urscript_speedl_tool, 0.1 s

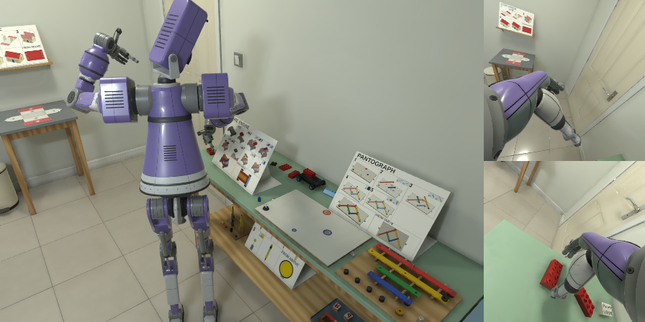R -205 940 1896, 18 98 9, -44 0 90, 78, tips 15 0 124, 24 93 126, 7 93 125, -10 41 66. L -574 399 1805, 59 65 48, 66 -6 -75, 96, tips 15 12 123, 21 -106 124, 4 -106 125, -13 -107 122. Base. Camera 981, 0 48 87, 100 1 0

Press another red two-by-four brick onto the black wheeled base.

speedl(in_tool([0.000, 0.000, 0.000, 0.00, 0.00, 0.00]), a=5) # right
rq_move(48) # right
set_thumb([0.000, 0.000, 0.000]) # right
set_index([0.000, 0.000, 0.000]) # right
set_middle([0.000, 0.000, 0.000]) # right
set_ring([0.000, 0.000, 0.000]) # right
speedl(in_tool([0.000, 0.000, 0.000, 0.00, 0.00, 0.00]), a=5) # left
rq_move(0) # left
set_thumb([0.000, 0.000, 0.000]) # left
set_index([0.000, 0.000, 0.000]) # left
set_middle([0.000, 0.000, 0.000]) # left
set_ring([0.000, 0.000, 0.000]) # left
set_base([0.000, 0.000, 0.00])
